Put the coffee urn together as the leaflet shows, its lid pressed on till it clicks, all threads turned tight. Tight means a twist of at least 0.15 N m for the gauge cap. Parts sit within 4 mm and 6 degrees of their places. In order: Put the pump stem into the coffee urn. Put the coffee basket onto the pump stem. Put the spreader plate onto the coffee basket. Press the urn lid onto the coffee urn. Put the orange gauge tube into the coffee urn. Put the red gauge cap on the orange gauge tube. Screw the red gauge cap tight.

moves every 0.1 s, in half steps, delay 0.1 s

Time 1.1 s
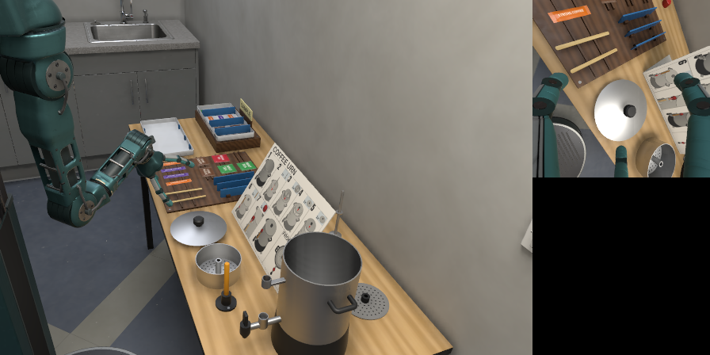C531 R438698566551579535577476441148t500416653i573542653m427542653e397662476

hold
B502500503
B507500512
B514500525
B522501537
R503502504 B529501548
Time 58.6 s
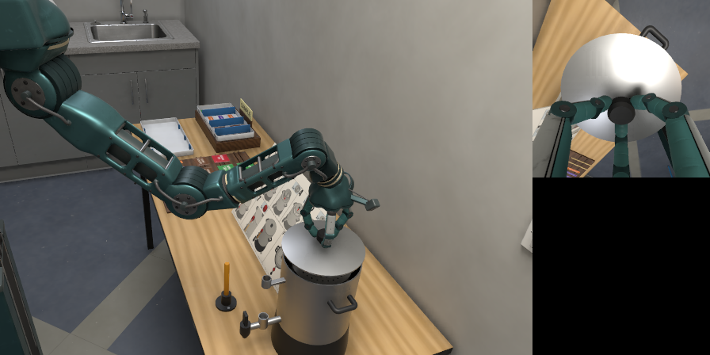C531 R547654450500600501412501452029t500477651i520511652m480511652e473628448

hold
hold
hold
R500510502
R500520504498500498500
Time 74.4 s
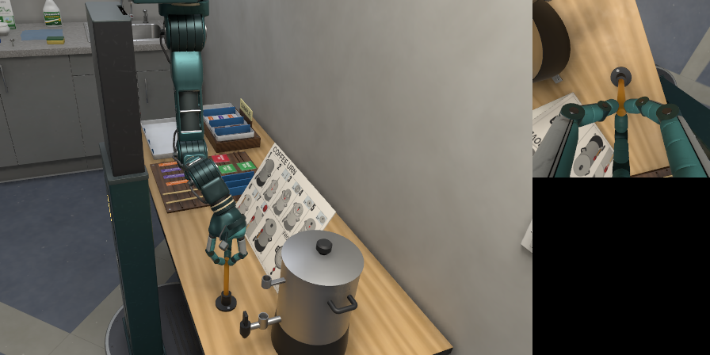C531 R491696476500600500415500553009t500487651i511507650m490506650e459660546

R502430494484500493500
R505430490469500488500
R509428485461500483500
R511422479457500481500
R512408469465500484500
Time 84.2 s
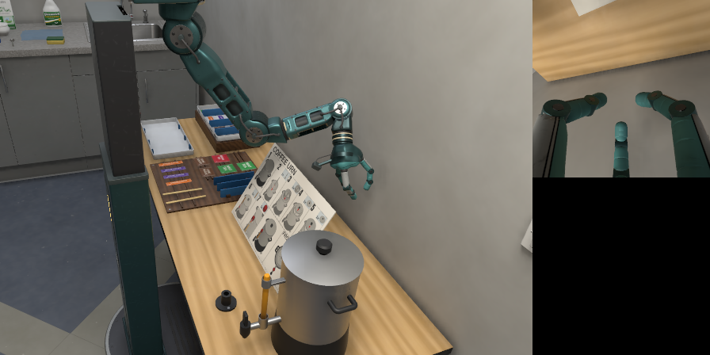C531 R583681545540591491531495595045t500469652i527515653m473515652e505645564

R447508616478418505500
R447514616482422503500
R449516616486428501500
R449520614488432501500
R449524614488434501500
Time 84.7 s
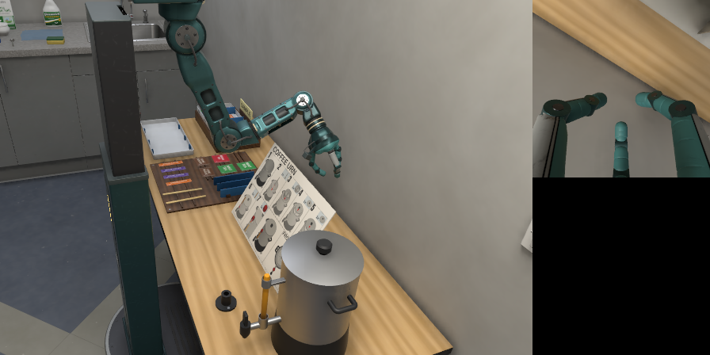C531 R569683576539592504460513591045t500469652i527515653m473515652e482657572

R451528613486438501500
R451530613486440501500
R451534611486440503500
R451538611484440505500
R451542609482440507500
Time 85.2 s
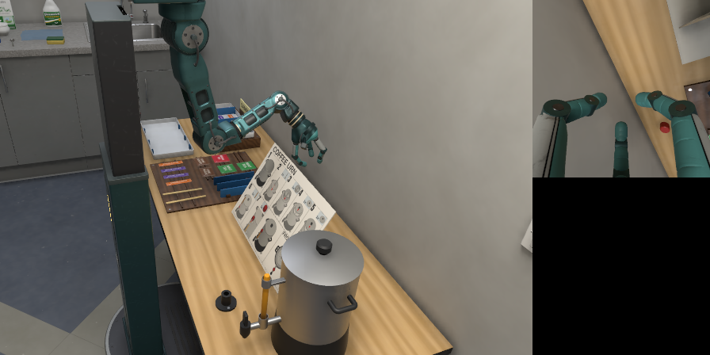C531 R555692607533594511417523551045t500469652i527515653m473515652e469660574

R451546609483440509500
R453548609483440511500
R455552607483440515500
R455556605483440517500
R456560601483442519500
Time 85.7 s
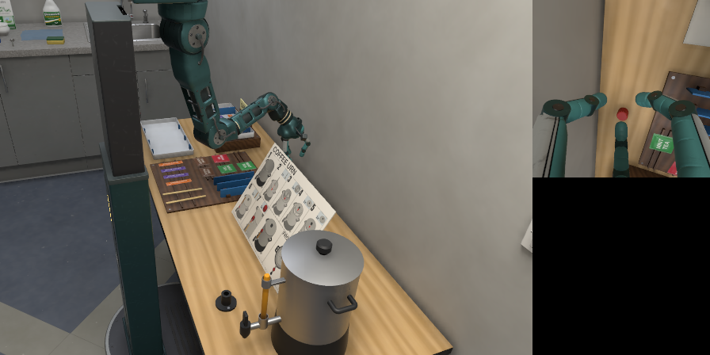C531 R543703634519598509402519500045t500469652i527515653m473515652e469659581

R460564593485446519500
R467562578489454517500
R477552552493470512500
R488538527497484508500
R497520510500494504500
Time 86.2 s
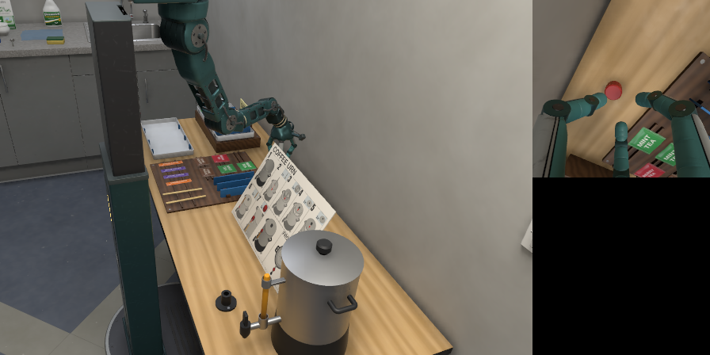C531 R532721656501600499411501455045t500469652i527515653m473515652e476653595

hold
hold
hold
R510512503
R521526509
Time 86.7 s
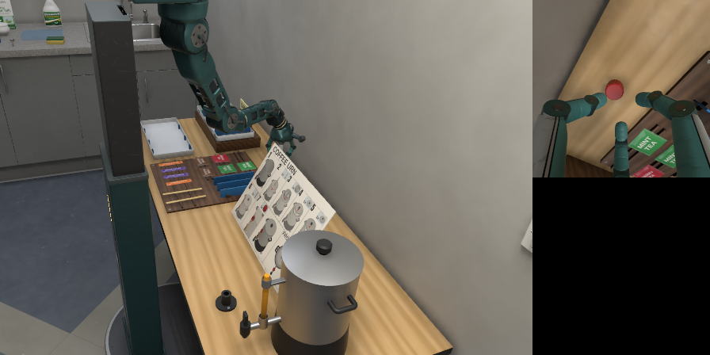C531 R532722657500600500412500453045t500469652i527515653m473515652e477652597

R519538509502498500500
R510548503t500502500i497498500m502499500
R502544500500500500500t500508500i492495500m507496500
R500530500t500511500i489494500m510494500
R498516500t500512500i489494500m511494500
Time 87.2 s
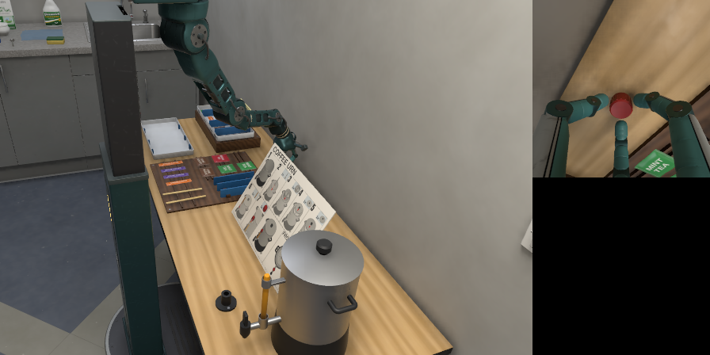C531 R535732658500600500412500453040t500472652i524514653m475514653e483648602

Rt500512500i489493500m511494500
Rt500502499i496497498m504498498
Rt500505496i490494493m509495494
Rt500510494i485491490m514492491
Rt500511494
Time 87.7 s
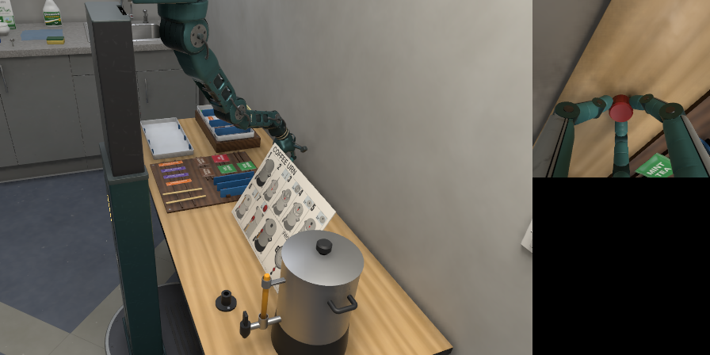C531 R535734658500600500412500453026t500478653i518510653m481511653e483647603

Rt500510495
hold
hold
R502484500
R504464496502502498500
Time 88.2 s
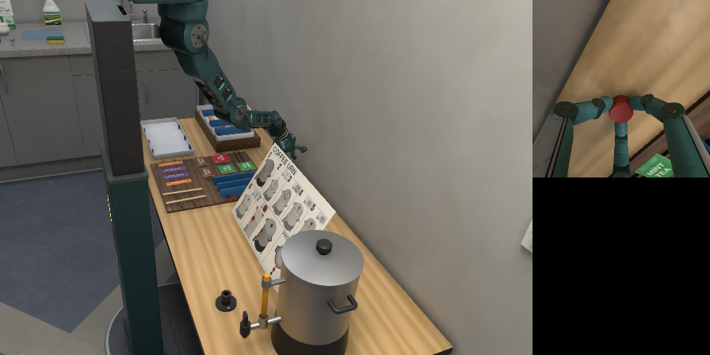C531 R534734658500600500412500453026t500479652i518510653m481511652e483647603

R506450476509510489500
R511444451515520483500
R515438427521528477500
R522430410526534474500
R528428400527538476500
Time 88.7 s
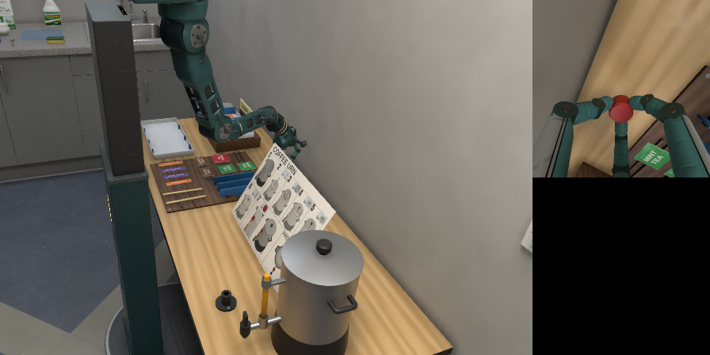C531 R537721649512599510407515465026t500479652i518510653m481511652e473657587

R532426402525540480500
R534424404521540485500
R534424406515538489500
R534424406510536495500
R534424406506536500500
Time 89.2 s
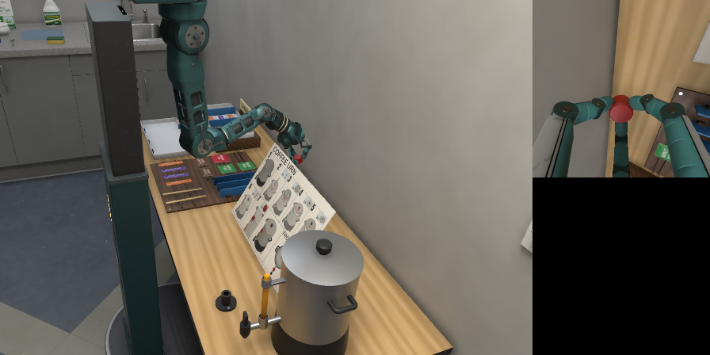C531 R547699621535591522406534508026t500479652i518510653m481511652e460662569

R534422406504538502500
R532424406500538504500
R526426400498538504500
R519430397498540506500
R513436393500542506500
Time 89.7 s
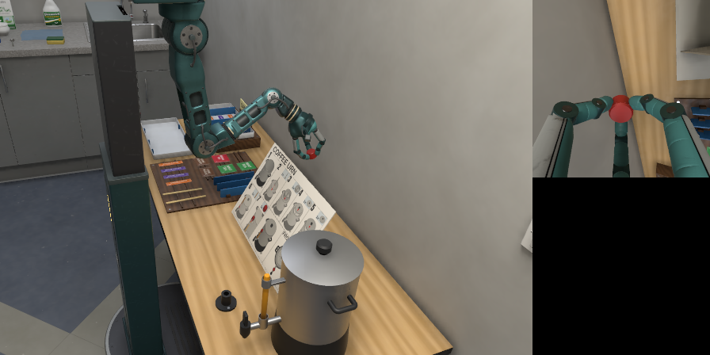C531 R554679595538592512414531540026t500479652i518510653m481511652e463661569

R505442389500542504500
R496450384500542502500
R490456382502542502500
R482462381502542500500
R476466381502542498500
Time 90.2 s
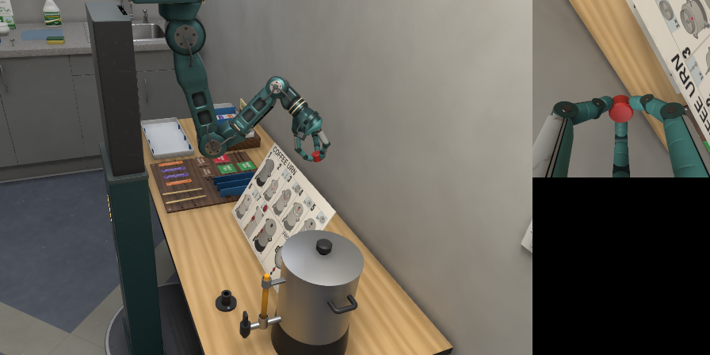C531 R554665564538593500434527570026t500479652i518510653m481511652e472660568

R470474382502542498500
R466478380502542498500
R464482380502540498500
R462484382500540498500
R462486382498540498500
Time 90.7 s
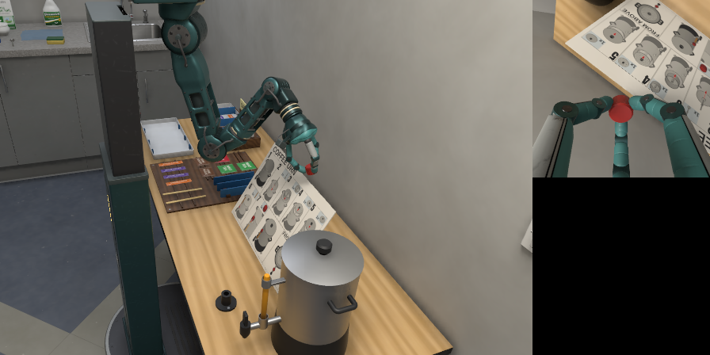C531 R545658531538592488466526590026t500479652i518510653m481511652e474659562

R460488382498540496500
R458492382498540496500
R458492382498540496500
R460492382500540498500
R460496380502540500500
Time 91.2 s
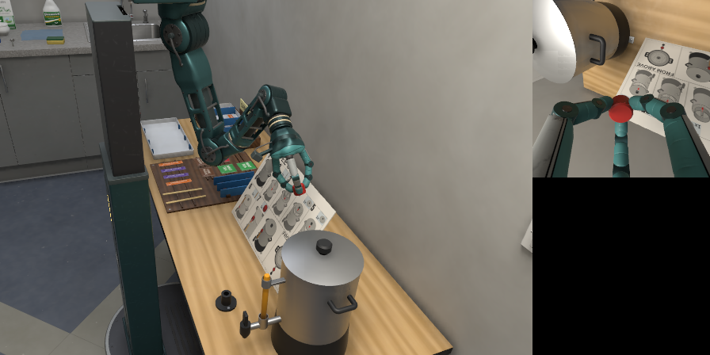C531 R534656499534591475502526596026t500479652i518510653m481511652e476658553

R460498378508542501500
R462498380512542501500
R464498378518542505500
R466500378523542509500
R470502382525542512500
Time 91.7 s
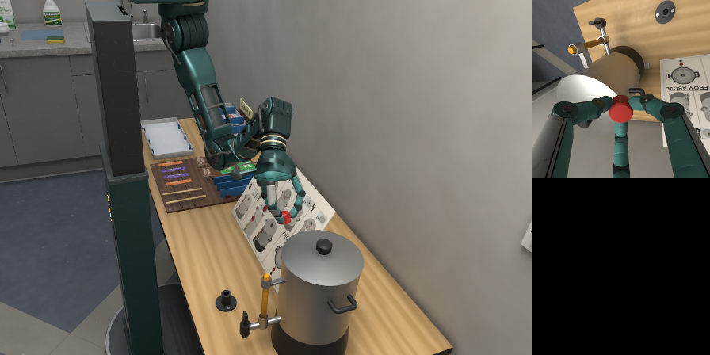C531 R523655467521595476538515591026t500479652i518510653m481511652e484651534

R475506389527540514500
R480510405527536514500
R485518421523530515500
R488524437519524513500
R491528458513516509500
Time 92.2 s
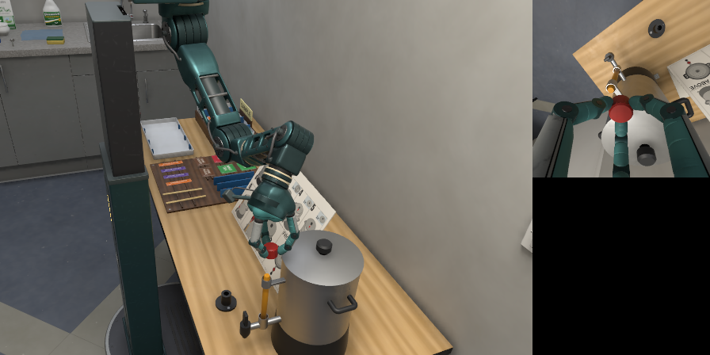C531 R517659441504600496565501576026t500479652i518510653m481511652e492630509

R497526480506508506500
R500516494
hold
hold
hold
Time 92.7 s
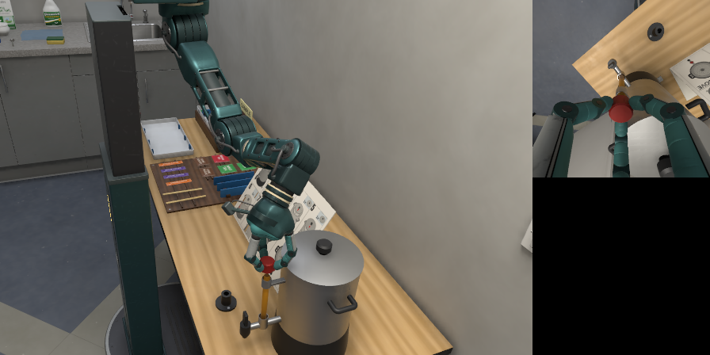C531 R515663437500600501569500572026t500479652i518510653m481511652e493622503

R502512500
R504524500502500498500
R504528502
R500524502
R500522502
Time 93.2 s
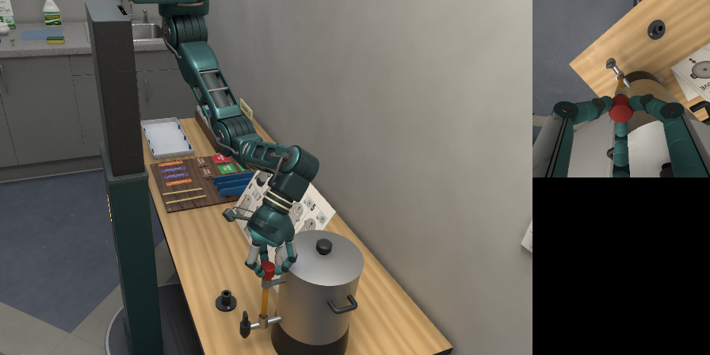C531 R516668437501600501569499572026t500479652i518510653m481511652e493622503

R500520500
R500520500
R500516500
R500510500
hold
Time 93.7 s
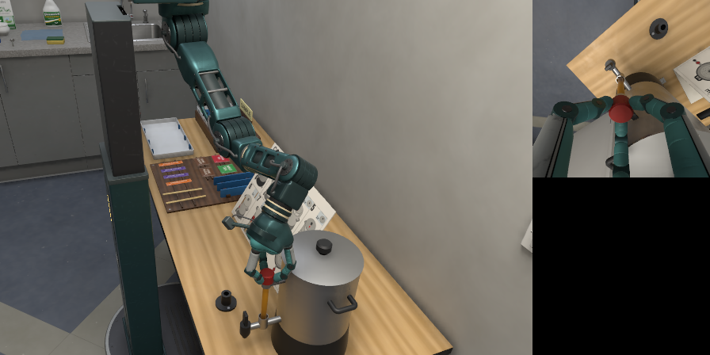C531 R516672437501600501569499572025t500479652i518510653m481511652e492624504

hold
R502506500500536500500t500515493i479487487m521487487
R502506500502572500500t500521490i472483481m527483482
R502504500502570500500t500512495i484490491m516490492
R502502500500538500500t500501500i499499500m501499500
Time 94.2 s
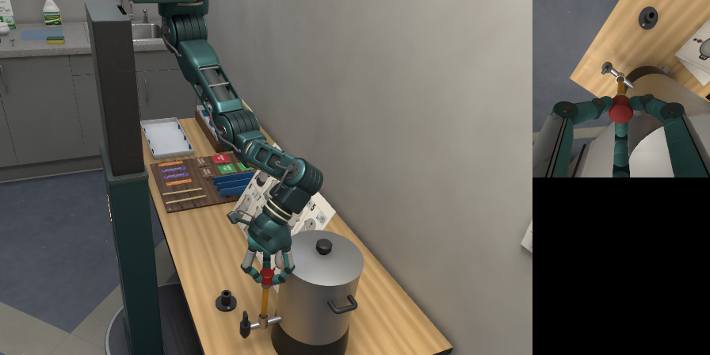C531 R516672437501600501588498547025t500479652i517510652m482511652e495617501

R502500500t500499500i501501500m499501500
Rt500498500i501501500m498501500
R500502500504490494500t500498500i501501500m498501500
R498502500507468480500t500498500i502501500m498501500
R494502498510450469500t500494500i506504500m495503500
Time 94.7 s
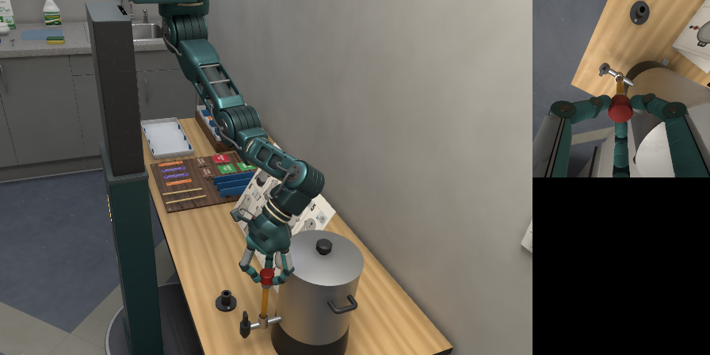C531 R516673437505600502590494543031t500476652i520511653m479512652e495613499

R492502499509436459500t500493500
R494502496507422451500
R494504496499412452500t500499500
R496504496491408456500
R498506496484406465500t500505500i495497500m504498500
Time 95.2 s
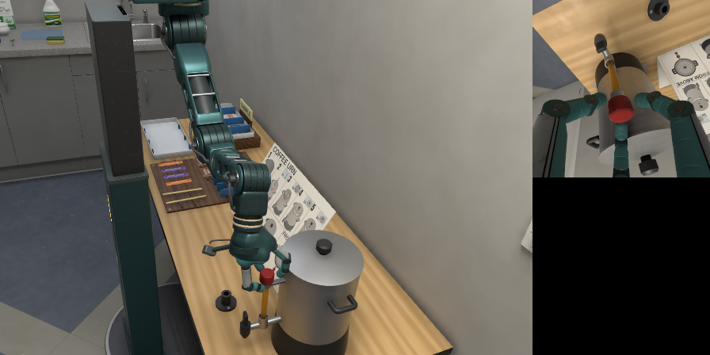C531 R516673437534591522534466588043t500469652i526515653m475515652e480627500

R500504496478406475500
R500504500481454485500t500505500m504498500
R500502504490536495500t500501500i498499499m501499500
R497502510498594500500t500506498i492495496m508495497
R499500512500614500500t500511495i484491492m516491492
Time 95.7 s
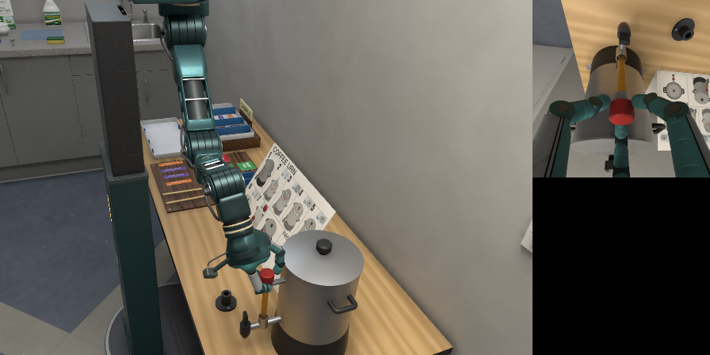C531 R516674437541589519506477597034t500474652i521512652m478513653e473632502

R501498508500618500500t500515493i480489489m520488489
R502500506500618500500t500513495i484491492m517490491
R504498506500616500500t500506498i492496497m509495496
R504498506500616500500t500499500i501500500m499500500
R502498502500564502500t500498500i501501500m499501500
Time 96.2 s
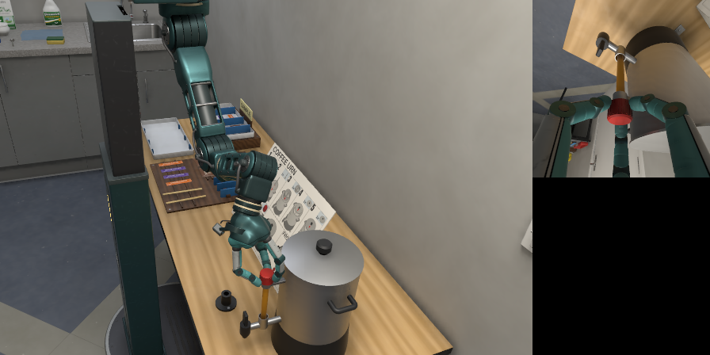C531 R516674438536589472589477540029t500476651i518510651m480512652e479642515

R498498498500472500500t500498500i502501500m499501500
R494500494502408500500t500498500i502501500m498501500
R491500493500386500500t500498500i503501500
R495498490500384498500t500498500m498501500
R499498490500384498500t500499500i503502500m498501500
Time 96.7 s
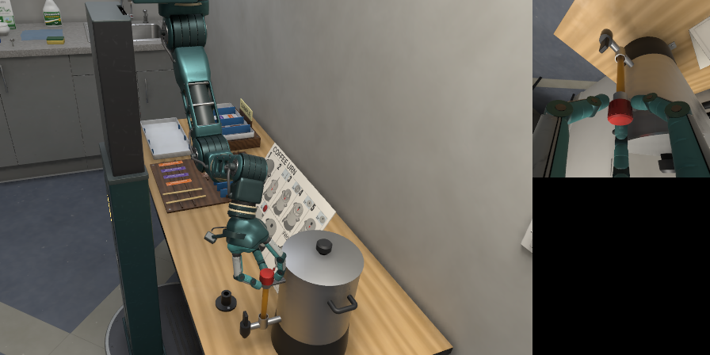C531 R515674437544589492561477576036t500472652i521512651m477513652e477641513

R503500492500382498500t500503501i499499501m503498500
R503500492498384498500
R502498496498436498500t500504501
R498498502498528500500t500503499i497498499m504498499
R497500510500592500500t500507497i490494495m511494495
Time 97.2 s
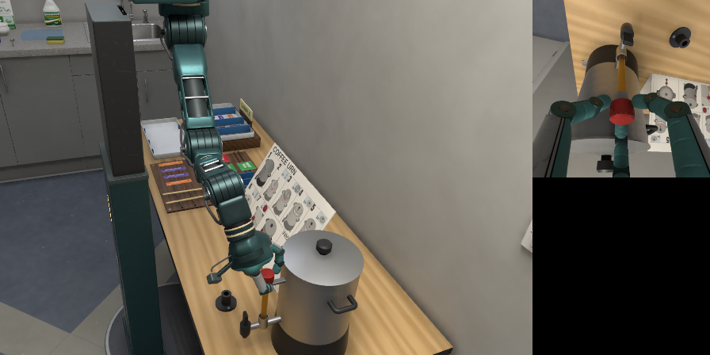C531 R516674436537589526488477597033t500476653i522513652m478513653e473630500

R499500512498614500500t500512494i484491492m517490491
R501498510500616500500t500507497i492495496m511494495
R503498508500616500500t500508496i492495496m512493494
R505498508500616500500t500504498i496498498m506496497
R505498508500616500500t500500501i499500500m500500501
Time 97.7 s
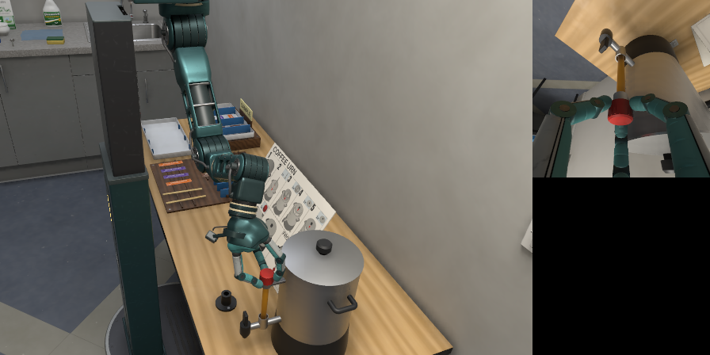C531 R516674437541589480578477558028t500477651i518511651m480512652e477642514

R502498504500564500500t500499500i501500500m499501500
R498498498500472500500t500499500i501501500m499501500
R493500492502408500500t500498499i502501500m499501499
R493498492502386500500t500498500i503502500m498501500
R495498490500384498500t500498500m498501500
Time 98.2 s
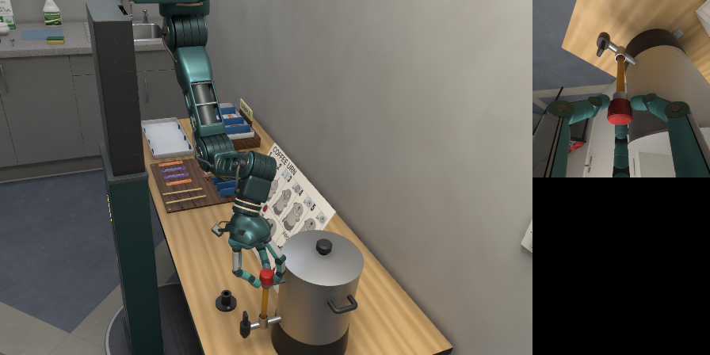C531 R516674438539589478582477553033t500474652i520511651m478513652e479641515

R499500490500384498500i502501500m498501500
R501500492500384498500t500504501i499499502m503498500
R504500494498384498500t500504501
R502498496498436498500i498499501
R498498502498528500500t500505498i493496497m507496497
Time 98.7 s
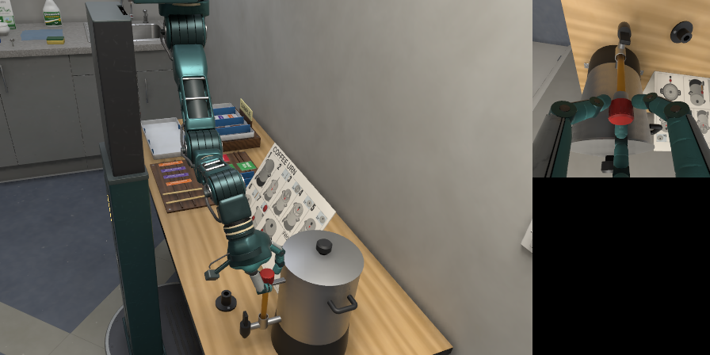C531 R516674437537589527486477596033t500476653i522513653m479512652e473631501

R497500508500592500500t500501500i498499500m501499500
R499500512498614500500i499499500m502499500
R501500510500616500500
R503500508500616500500
R504502506500616500500t500496499i504502500m497502499
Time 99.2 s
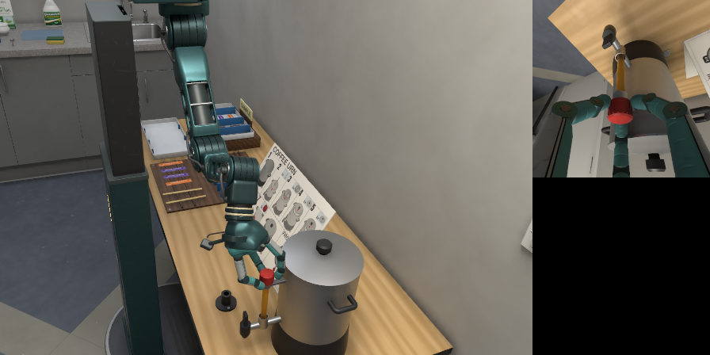C531 R516674437545589490563477574032t500475653i521512653m479512653e475641512

R504502506500616500500t500494499i505503500m495503499
R502500504t500494499m495503499
R498496496500474502500t500497500m497502500
R493498492502406500500t500501500m499500500
R491500491502384500500t500501500
